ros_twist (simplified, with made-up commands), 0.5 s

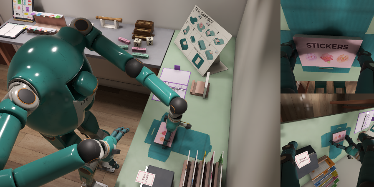R 385 -211 178, 13 57 -81, -1 82 58, 126, tips 0 -75 146, 12 74 147, -12 74 147. L 537 4 17, -15 2 -99, -9 -100 -1, 125, tips 0 71 146, 12 -71 147, -12 -70 147. Base. Camera 640 -627 989, -24 64 -73, 95 30 -5

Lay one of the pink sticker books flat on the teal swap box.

right_twist: {linear: {x: 0.000, y: 0.000, z: 0.000}, angular: {x: 0.00, y: 0.00, z: 0.00}}
right_gripper: {position: 0.126}
right_thumb: {thumb_x: 0.000, thumb_y: 0.000, thumb_z: 0.000}
right_index: {index_x: 0.000, index_y: 0.000, index_z: 0.000}
right_middle: {middle_x: 0.000, middle_y: 0.000, middle_z: 0.000}
left_twist: {linear: {x: 0.000, y: 0.000, z: 0.000}, angular: {x: 0.00, y: 0.00, z: 0.00}}
left_gripper: {position: 0.126}
left_thumb: {thumb_x: 0.000, thumb_y: 0.018, thumb_z: -0.005}
left_index: {index_x: 0.000, index_y: -0.017, index_z: -0.005}
left_middle: {middle_x: 0.000, middle_y: -0.014, middle_z: -0.005}
cmd_vel: {linear: {x: 0.000, y: 0.000}, angular: {z: 0.000}}
